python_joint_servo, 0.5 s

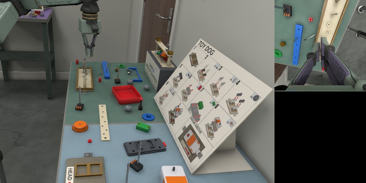R joints -103 108 71 110 66 101 46, 532 293 122, 0 0 -100, -85 -52 0, 2. Torso joints 544. Base. Camera 814 -733 497, -5 89 -46, 99 10 10
arm.servo_j([-1.798, 1.887, 1.232, 1.921, 1.155, 1.761, 0.802])
arm.gripper.move(0.002)
torso.move(0.544)
base.move(0.000, 0.000, 0.000)

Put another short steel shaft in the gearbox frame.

arm.servo_j([-1.646, 1.848, 1.365, 1.688, 1.273, 1.735, 0.921])
arm.gripper.move(0.018)
